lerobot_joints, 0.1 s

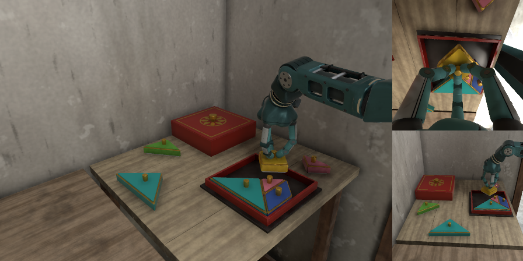R joints -12 -12 105 -11 -53 -162, 372 44 99, 1 0 -100, -100 5 0, 10, tips 0 -13 152, 13 7 152, -10 6 153. Torso joints 840. Base. Camera -234 417 489, 88 -23 -42, -27 -96 -3
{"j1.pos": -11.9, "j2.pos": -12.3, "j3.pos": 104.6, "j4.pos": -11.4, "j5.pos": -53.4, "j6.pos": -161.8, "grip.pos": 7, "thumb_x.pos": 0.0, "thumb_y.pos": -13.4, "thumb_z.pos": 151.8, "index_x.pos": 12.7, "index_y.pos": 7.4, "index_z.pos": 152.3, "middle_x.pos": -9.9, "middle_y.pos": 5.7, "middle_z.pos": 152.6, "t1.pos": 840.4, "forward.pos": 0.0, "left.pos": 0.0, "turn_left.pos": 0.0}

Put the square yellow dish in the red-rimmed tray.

{"j1.pos": -11.8, "j2.pos": -12.4, "j3.pos": 103.5, "j4.pos": -11.5, "j5.pos": -52.1, "j6.pos": -161.8, "grip.pos": 0, "thumb_x.pos": 0.0, "thumb_y.pos": -6.8, "thumb_z.pos": 148.4, "index_x.pos": 1.9, "index_y.pos": 1.0, "index_z.pos": 146.2, "middle_x.pos": 0.7, "middle_y.pos": -0.4, "middle_z.pos": 146.4, "t1.pos": 840.4, "forward.pos": 0.0, "left.pos": 0.0, "turn_left.pos": 0.0}
